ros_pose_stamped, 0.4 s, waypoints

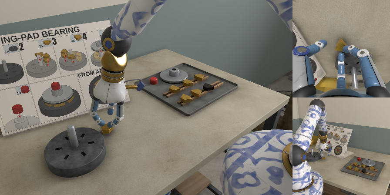R 554 196 45, 14 15 -98, -72 69 0, 34, tips 0 -49 146, 11 6 146, -11 7 147. Base. Camera 27 452 479, 67 -52 -53, -62 -78 -3
pose: {position: {x: 0.5544, y: 0.1958, z: 0.0450}, orientation: {x: -0.391, y: 0.914, z: 0.042, w: 0.096}}
gripper: {position: 0.0342}
thumb: {thumb_x: 0.0000, thumb_y: -0.0491, thumb_z: 0.1464}
index: {index_x: 0.0114, index_y: 0.0063, index_z: 0.1464}
middle: {middle_x: -0.0114, middle_y: 0.0067, middle_z: 0.1467}
base: {forward: 0.0000, left: 0.0000, turn_left: 0.000}

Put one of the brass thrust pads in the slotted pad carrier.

pose: {position: {x: 0.5354, y: 0.1994, z: 0.0599}, orientation: {x: -0.389, y: 0.910, z: 0.057, w: 0.130}}
gripper: {position: 0.0343}
thumb: {thumb_x: 0.0000, thumb_y: -0.0491, thumb_z: 0.1463}
index: {index_x: 0.0115, index_y: 0.0065, index_z: 0.1465}
middle: {middle_x: -0.0114, middle_y: 0.0068, middle_z: 0.1466}
